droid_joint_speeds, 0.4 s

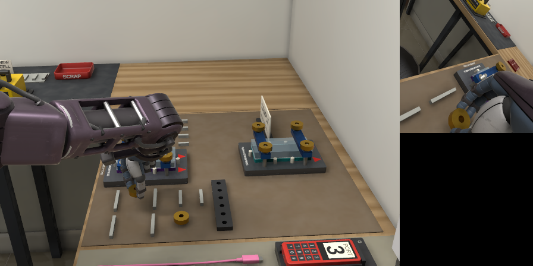R joints 84 81 -102 105 123 -62 -82, 369 -290 53, 0 0 -100, -2 100 0, 20, tips 12 22 104, 20 55 106, 5 54 105, -8 33 50, -18 33 45. Torso joints 618. Base. Camera 190 -968 537, 36 80 -48, 91 -42 -2

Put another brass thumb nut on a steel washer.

[0.08, -0.32, 0.11, 0.07, 0.00, -0.34, -0.12, 0.93, 0.000, 0.005, -0.003, 0.000, -0.003, -0.002, 0.002, -0.003, -0.003, 0.000, 0.002, -0.003, -0.001, 0.002, -0.003, 0.000, 0.000, 0.000, 0.000]
